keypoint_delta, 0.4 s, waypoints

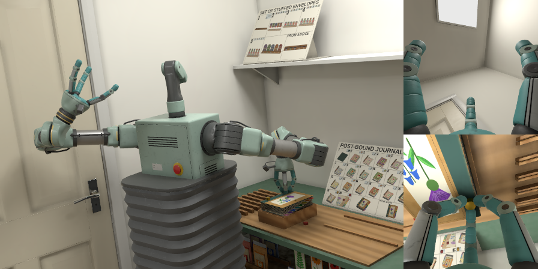R 300 642 2020, -1 100 0, 16 0 99, 14, tips 0 -16 147, 13 6 147, -13 8 146. L -360 35 1567, 64 -75 16, 76 64 -8, 142, tips 0 82 147, 71 -41 147, -71 -41 147. Base. Camera 756, -2 17 98, 99 11 0

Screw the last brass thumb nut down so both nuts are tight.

R500499500499500493501500506t500497500i503502500m497502500 L500500500 B500500500
